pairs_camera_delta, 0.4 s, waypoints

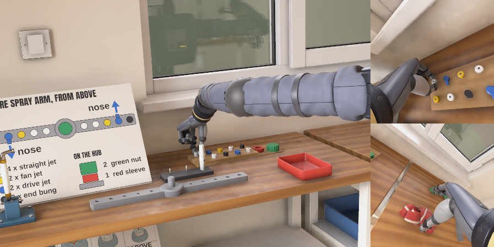R 674 -149 1515, 6 97 24, -18 -23 96, 96, tips 15 -12 123, 21 106 124, 4 106 125, -13 107 122, -28 104 102. L 36 87 1636, 6 97 24, 57 17 -80, 3, tips 15 -34 124, 16 -60 125, 6 -44 73, -10 -40 65, -21 -39 59. Base. Camera 1314, -6 -97 -24

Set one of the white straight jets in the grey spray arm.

R: position x=+0 y=+0 z=+0 | L: position x=-1 y=-21 z=-6 grip=-3 thumb thumb_x=+1 thumb_y=-11 thumb_z=-4 index index_x=+2 index_y=+10 index_z=-4 middle middle_x=+0 middle_y=+0 middle_z=-4 ring ring_x=+0 ring_y=+0 ring_z=-4 little little_x=+1 little_y=-1 little_z=-4 | base forward=+0 left=+0 turn_left=+0.0
